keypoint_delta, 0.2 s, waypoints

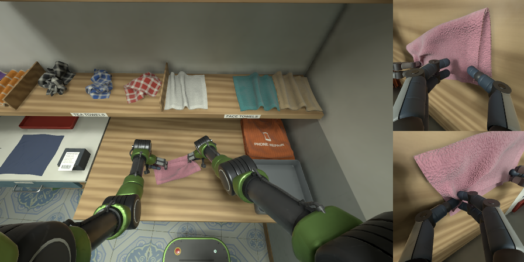R -31 981 488, -55 83 7, -81 -52 -25, 0, tips 0 -7 143, 12 6 144, -12 5 146. L -200 968 432, 52 85 0, -85 52 0, 32, tips 0 25 146, 12 -24 147, -12 -23 146. Base. Head 0 54. Camera 1002, 0 81 58, 100 0 0

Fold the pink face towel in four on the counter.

R500501499501501501501501501t500527482i500479488m500475486 L500502500497501500505496500t500503501i500500500m500499500 B500500500 E500500
